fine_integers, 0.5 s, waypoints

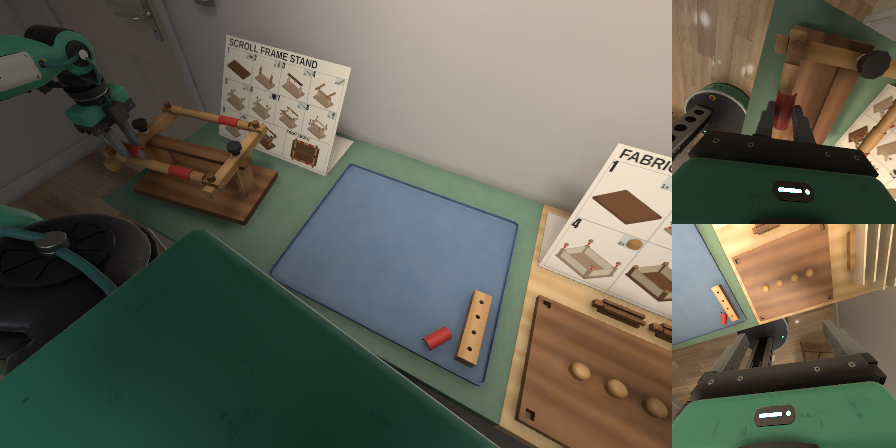R 462 -318 388, 0 0 -100, 0 -100 0, 110. L 279 755 205, 2 0 -100, 95 31 2, 25. Base. Head 37 53. Camera 112 46 651, 48 36 -80, 60 -80 0
46174,-31843,38778,31408,0,-31,11000,27881,75524,20468,18311,25287,150,2538,0,0,0,6389,9215

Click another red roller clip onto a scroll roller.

46171,-31863,38778,31416,-1,-17,11000,27869,75318,20195,18336,25276,175,115,-1,2,-3,6363,9209
